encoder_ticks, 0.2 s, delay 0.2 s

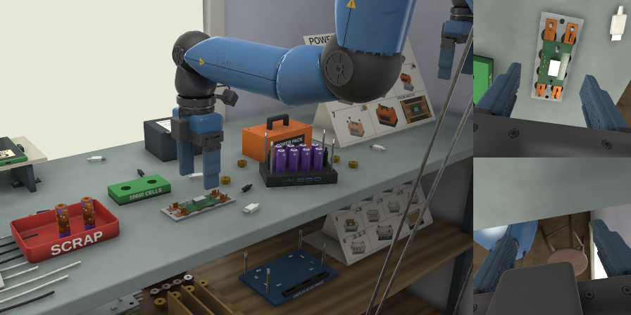R joints 40 2 113 0 -115 -40, 351 -443 189, 0 0 -100, 0 -100 0, 94. L joints 8 0 93 0 -93 83, 431 263 65, 0 0 -100, -100 -1 0, 72. Torso joints 830. Base. Camera -272 706 417, 75 -56 -36, -60 -80 0
2503,2070,3330,2048,744,1592,94,2134,2046,3103,2046,993,2995,72,830,0,0,2048

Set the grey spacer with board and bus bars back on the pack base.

2503,2070,3330,2048,744,1592,94,2136,2046,3092,2044,1006,2993,72,830,0,0,2048
